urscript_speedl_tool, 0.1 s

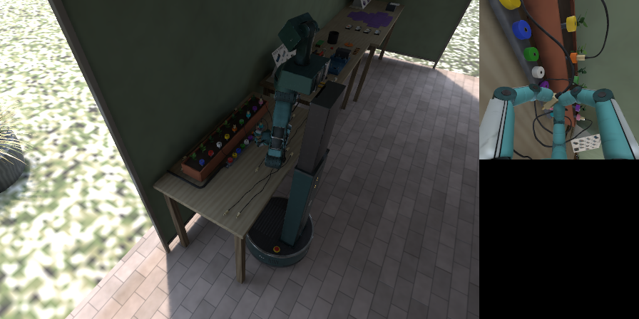R 91 1209 1342, -64 42 64, 16 -74 65, 8, tips 0 -19 138, 7 4 135, -9 5 135. Base. Camera 2154, -1 73 68, 100 1 0

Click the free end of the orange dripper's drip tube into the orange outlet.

speedl(in_tool([-0.035, 0.163, 0.041, -0.40, 0.33, 0.90]), a=5)
rq_move(255)
set_thumb([0.000, 0.010, -0.010])
set_index([-0.010, -0.005, -0.010])
set_middle([0.010, -0.010, -0.010])
set_base([0.000, 0.000, 0.00])
